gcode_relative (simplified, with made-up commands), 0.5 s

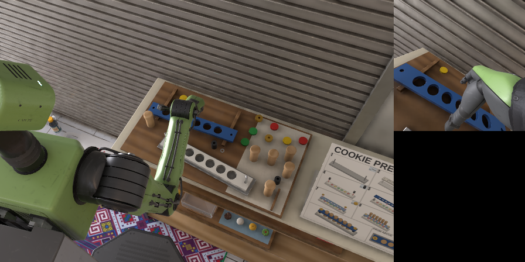R 550 -169 65, 1 8 -100, 99 -16 0, 69, tips 15 -11 123, 16 101 125, 6 44 76, -10 41 66. Base. Camera -185 -423 1210, 50 16 -85, 24 -97 -4

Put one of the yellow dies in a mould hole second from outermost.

G91 G1 X0.0 Y-0.4 Z32.1 A0.0 B0.0 C0.0 S53.6
M100 (thumb) 0.0 16.1 1.0
M100 (index) -1.3 -13.7 1.6
M100 (middle) -0.2 0.1 -1.4
